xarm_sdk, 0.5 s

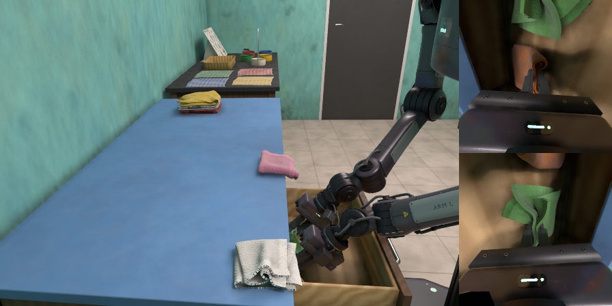R 471 -3 643, 66 0 -75, 75 -1 66, 11. L 474 147 643, 70 -1 -71, -71 1 -70, 9. Base. Camera 534 850 1285, 12 -91 -41, -99 -11 -4
right.set_servo_cartesian([471.1, -2.6, 643.5, 138.4, -0.1, 89.7])
right.set_gripper_position(83)
left.set_servo_cartesian([474.5, 146.9, 643.2, -135.4, 0.0, -90.5])
left.set_gripper_position(68)
base.move(0.0, 0.0, 0.0)

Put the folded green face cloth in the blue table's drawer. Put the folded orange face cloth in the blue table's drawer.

right.set_servo_cartesian([465.9, -3.1, 649.5, 138.8, -0.1, 89.7])
right.set_gripper_position(230)
left.set_servo_cartesian([468.2, 146.6, 647.2, -135.9, 0.2, -90.5])
left.set_gripper_position(230)
base.move(0.2, -0.1, 0.0)
